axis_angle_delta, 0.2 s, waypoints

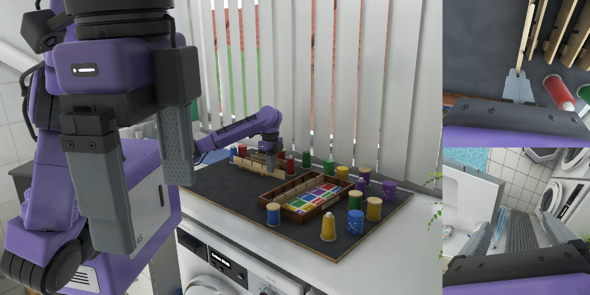R 403 -409 494, 0 0 -100, 0 100 0, 94. L 284 659 62, 0 0 -100, 50 87 0, 3. Base. Camera 546 -631 622, -32 89 -33, 95 31 -7

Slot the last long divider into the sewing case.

right position: -0.1 -0.1 0.0; rotation: 0.05 -0.02 -1.00 0.9
left position: 1.3 -0.6 4.0; rotation: 0.00 0.02 1.00 4.6; gripper: 0.0
base: 0.0 0.0 0.0
